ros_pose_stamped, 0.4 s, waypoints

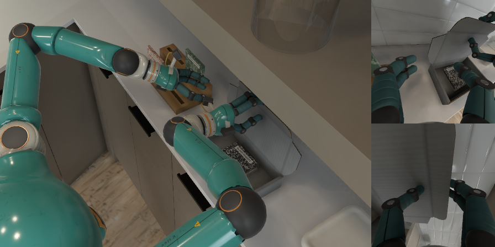R 646 -1 198, 98 -10 -14, 14 0 99, 41, tips 0 -26 145, 12 31 148, -12 33 148. L 591 173 156, 75 -50 -43, -43 -87 25, 75, tips 0 51 146, 12 -41 147, -12 -41 147. Base. Camera 91 -538 1002, 35 56 -75, 85 -53 0
right_pose: {position: {x: 0.6457, y: -0.0008, z: 0.1978}, orientation: {x: 0.559, y: 0.509, z: 0.435, w: 0.489}}
right_gripper: {position: 0.0413}
right_thumb: {thumb_x: 0.0000, thumb_y: -0.0264, thumb_z: 0.1445}
right_index: {index_x: 0.0115, index_y: 0.0314, index_z: 0.1476}
right_middle: {middle_x: -0.0115, middle_y: 0.0326, middle_z: 0.1479}
left_pose: {position: {x: 0.5910, y: 0.1730, z: 0.1558}, orientation: {x: 0.835, y: -0.129, z: 0.486, w: 0.223}}
left_gripper: {position: 0.0746}
left_thumb: {thumb_x: 0.0000, thumb_y: 0.0509, thumb_z: 0.1455}
left_index: {index_x: 0.0115, index_y: -0.0408, index_z: 0.1466}
left_middle: {middle_x: -0.0115, middle_y: -0.0408, middle_z: 0.1467}
base: {forward: 0.0000, left: 0.0000, turn_left: 0.000}

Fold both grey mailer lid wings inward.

right_pose: {position: {x: 0.6472, y: -0.0010, z: 0.1799}, orientation: {x: 0.510, y: 0.429, z: 0.488, w: 0.564}}
right_gripper: {position: 0.0397}
right_thumb: {thumb_x: 0.0000, thumb_y: -0.0320, thumb_z: 0.1458}
right_index: {index_x: 0.0115, index_y: 0.0264, index_z: 0.1456}
right_middle: {middle_x: -0.0115, middle_y: 0.0244, middle_z: 0.1449}
left_pose: {position: {x: 0.5922, y: 0.1729, z: 0.1544}, orientation: {x: 0.836, y: -0.129, z: 0.485, w: 0.223}}
left_gripper: {position: 0.0441}
left_thumb: {thumb_x: 0.0000, thumb_y: 0.0364, thumb_z: 0.1455}
left_index: {index_x: 0.0115, index_y: -0.0228, index_z: 0.1467}
left_middle: {middle_x: -0.0115, middle_y: -0.0228, middle_z: 0.1467}
base: {forward: 0.0001, left: 0.0000, turn_left: 0.000}
